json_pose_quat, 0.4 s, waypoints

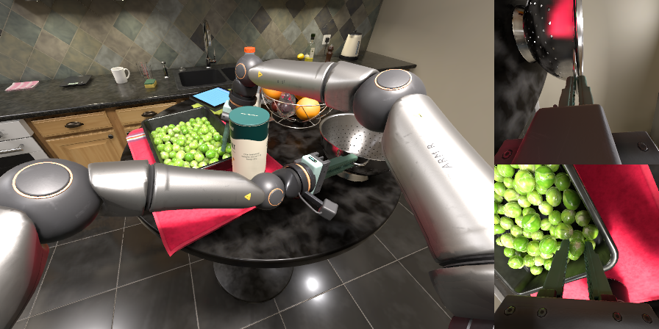R 604 -142 59, 10 24 -96, -44 -86 -26, 22. L 380 -368 121, 16 -98 -8, 5 -8 100, 5. Camera 120 -28 416, 72 -25 -65, -33 -94 0
{"right": {"position": [0.604, -0.142, 0.059], "rotation": [0.131, -0.964, 0.228, -0.019], "gripper": 0.022}, "left": {"position": [0.380, -0.368, 0.121], "rotation": [0.676, 0.732, 0.072, 0.041], "gripper": 0.005}}

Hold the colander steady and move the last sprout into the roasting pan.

{"right": {"position": [0.604, -0.142, 0.060], "rotation": [0.131, -0.965, 0.228, -0.020], "gripper": 0.037}, "left": {"rotation": [0.675, 0.733, 0.072, 0.041], "gripper": 0.000}}
